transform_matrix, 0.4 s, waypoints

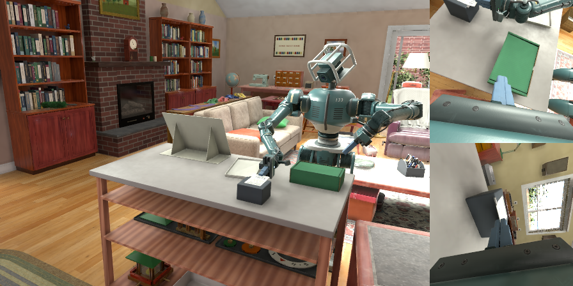R 774 -177 81, 99 -5 -16, 16 0 99, 0. L 573 159 193, 7 -60 -79, -99 -13 1, 0. Base. Camera 2139 258 608, -86 -43 -26, -45 89 2
right matrix: 0.049 0.158 0.986 0.774 0.999 0.004 -0.051 -0.177 -0.012 0.987 -0.157 0.081; gripper: 0.000
left matrix: 0.110 -0.991 0.070 0.573 -0.786 -0.130 -0.604 0.159 0.608 0.012 -0.794 0.193; gripper: 0.000
base: 0.000 0.000 0.000

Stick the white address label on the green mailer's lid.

right matrix: 0.049 0.170 0.984 0.784 0.999 0.008 -0.051 -0.177 -0.016 0.985 -0.169 0.095
left matrix: 0.111 -0.991 0.069 0.573 -0.786 -0.130 -0.604 0.159 0.608 0.012 -0.794 0.193
